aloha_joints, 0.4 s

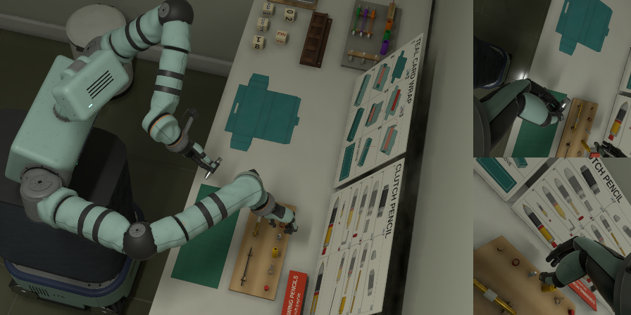R joints 115 46 -81 70 -131 80 -148, 736 -101 85, -1 -1 -100, 100 0 -1, 22, tips 12 22 104, 18 56 106, 3 56 105. L joints 154 43 -109 121 108 -76 -76, 521 5 136, 90 -27 -35, 24 -37 90, 10, tips 12 -27 105, 18 -50 105, 3 -50 106. Torso joints 93. Base. Camera 794 -969 1777, -11 52 -84, 97 24 2
[2.691, 0.750, -1.894, 2.120, 1.888, -1.324, -1.333, 0.12, 0.012, -0.027, 0.105, 0.018, -0.050, 0.105, 0.003, -0.050, 0.106, 2.007, 0.796, -1.409, 1.219, -2.289, 1.398, -2.581, 0.27, 0.012, 0.022, 0.104, 0.018, 0.056, 0.106, 0.003, 0.056, 0.105, 0.093, 0.000, 0.000, 0.000]

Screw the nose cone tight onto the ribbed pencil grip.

[2.694, 0.601, -1.936, 2.167, 1.825, -1.643, -1.408, 0.00, 0.014, -0.048, 0.097, 0.017, -0.038, 0.100, 0.004, -0.040, 0.101, 1.989, 0.794, -1.411, 1.228, -2.303, 1.380, -2.557, 0.27, 0.012, 0.022, 0.105, 0.018, 0.056, 0.106, 0.003, 0.056, 0.104, 0.093, 0.000, 0.000, 0.000]
